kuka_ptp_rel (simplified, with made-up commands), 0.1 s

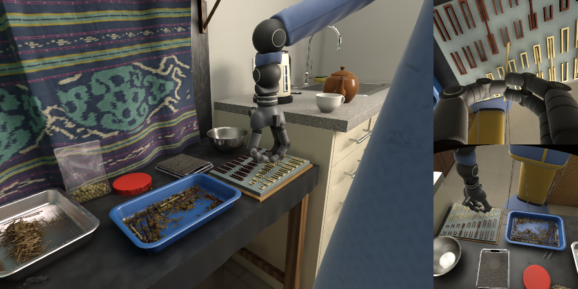R joints 112 36 -121 125 -67 7 -92, 604 -166 65, -4 -1 -100, -5 -100 1, 0, tips 0 -10 159, 15 8 161, -15 8 161. Torso joints 566. Base. Camera 49 311 385, 83 -45 -34, -49 -87 -4

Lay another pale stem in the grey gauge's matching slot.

PTP_REL {A1 0.62, A2 1.97, A3 -1.32, A4 -0.32, A5 -0.39, A6 -0.23, A7 -6.41}
